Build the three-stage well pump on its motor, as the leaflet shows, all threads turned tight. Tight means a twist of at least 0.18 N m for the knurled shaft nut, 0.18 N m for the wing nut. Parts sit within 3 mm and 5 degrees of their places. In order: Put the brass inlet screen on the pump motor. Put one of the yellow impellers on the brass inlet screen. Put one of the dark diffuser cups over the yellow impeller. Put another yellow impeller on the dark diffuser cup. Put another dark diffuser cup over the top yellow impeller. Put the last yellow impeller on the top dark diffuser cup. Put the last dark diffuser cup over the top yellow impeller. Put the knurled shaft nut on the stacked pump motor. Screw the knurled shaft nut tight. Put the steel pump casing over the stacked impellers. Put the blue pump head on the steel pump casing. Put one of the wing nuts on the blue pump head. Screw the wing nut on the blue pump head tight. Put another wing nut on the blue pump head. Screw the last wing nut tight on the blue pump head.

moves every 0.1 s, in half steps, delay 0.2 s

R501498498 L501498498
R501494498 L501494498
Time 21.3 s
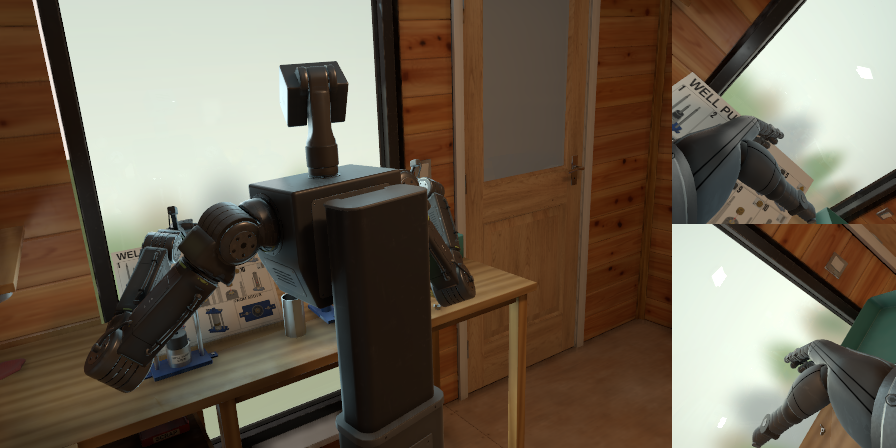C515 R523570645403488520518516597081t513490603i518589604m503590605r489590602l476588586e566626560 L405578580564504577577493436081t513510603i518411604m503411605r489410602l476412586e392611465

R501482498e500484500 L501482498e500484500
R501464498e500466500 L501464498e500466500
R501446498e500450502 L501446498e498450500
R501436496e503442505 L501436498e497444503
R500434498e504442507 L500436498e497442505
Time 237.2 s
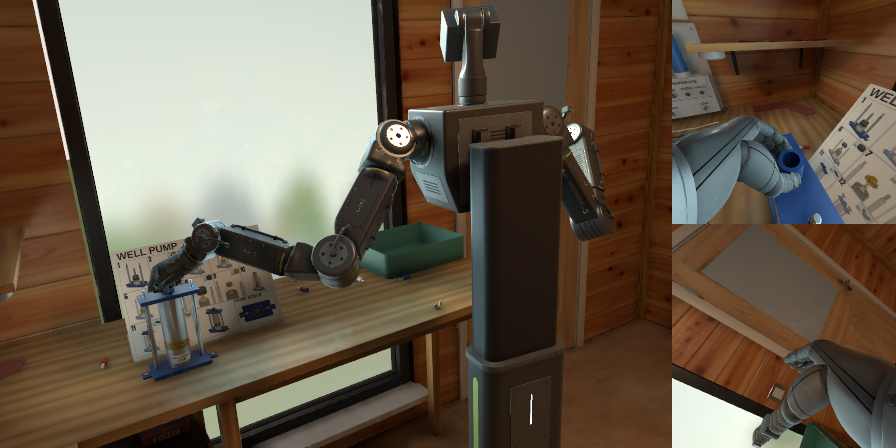C515 R653543683413488549547516587081t513490603i518589604m503590605r489590602l476588586e668600590 L390605545471578555588500547024t513479604i520441605m505442605r491464547l482465543e494586508

L502500500
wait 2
L502502500t501489497i499507498m500505498
Lt499500500i500501500m500501500
Lt500501500i500499500m500499500
Lt500501500i500498500m500498500
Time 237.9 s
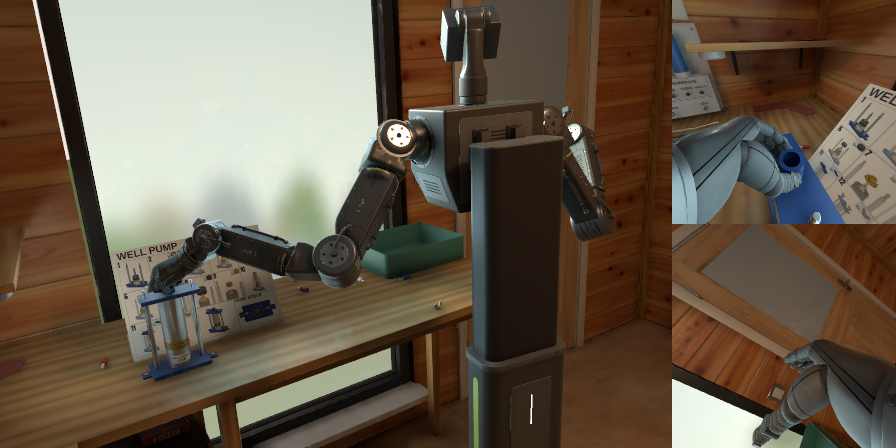C515 R653543683414488549547516587081t513490603i518589604m503590605r489590602l476588586e668600590 L390605545471578555588500547025t513480604i520441605m505442605r491464547l482465543e494586508

Lt500501500i500498500m500497500
Lt500502500i500497500m500497500
L500498500t500506500i500495500m500495500r500501503l500501503
Lt500505500i500497500
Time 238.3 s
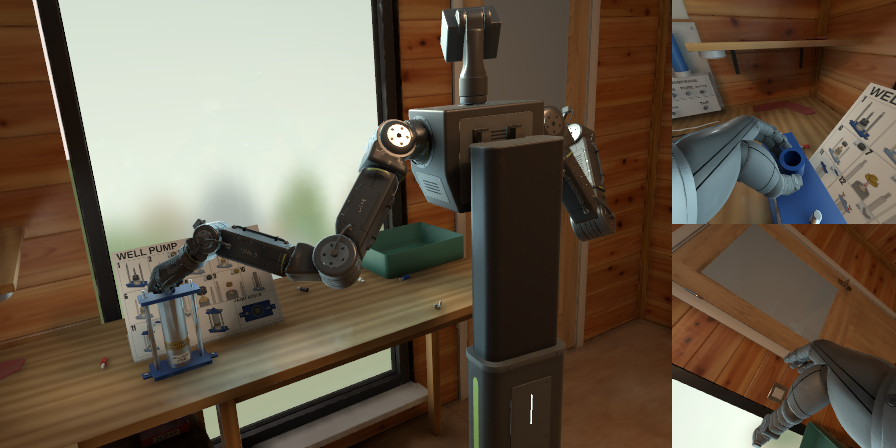C515 R653543683413488549547516587081t513490603i518589604m503590605r489590602l476588586e668600590 L390606545471578555588500547030t513482604i520438606m505439605r491464547l482465543e495587508

Lt500503500r500502506l500501503
Ll501501504
L503488495r500500503l501501503
L507472486r500500502
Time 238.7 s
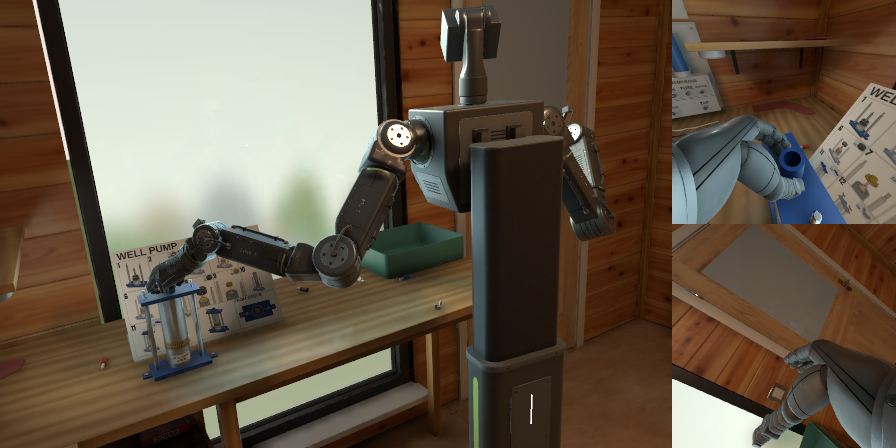C515 R653543683413488549547516587081t513490603i518589604m503590605r489590602l476588586e668600590 L390606545471578555588500547038t513486604i520435606m505436605r491466551l481466546e494586508

L512452497500502500500r500500502l500500501
L517440527500504500500l500500501
L533442560500510500500e493492496
L558460583500518500500e507500494
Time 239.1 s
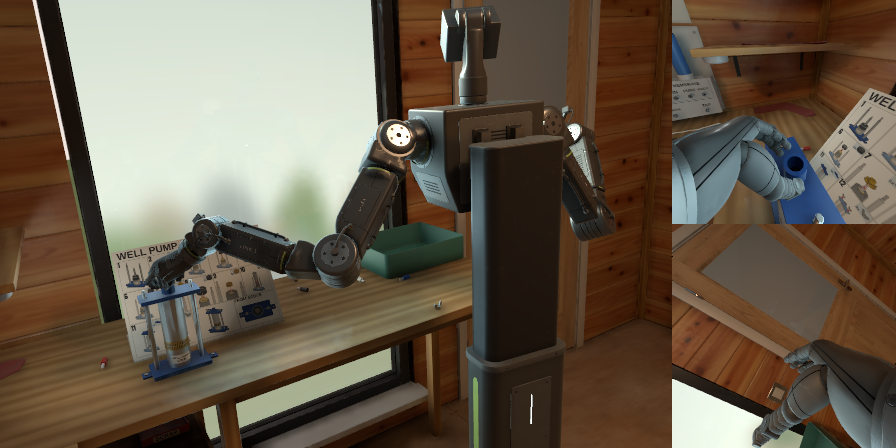C515 R653543683414488549547516587081t513490603i518589604m503590605r489590602l476588586e668600590 L391600545471578556589500546038t513486604i520435606m505435605r491466555l482466549e494585507

L586484589500526500500e530510487
L609506581500532500500e553516481
L623522570500536500500
L629534558500536500500
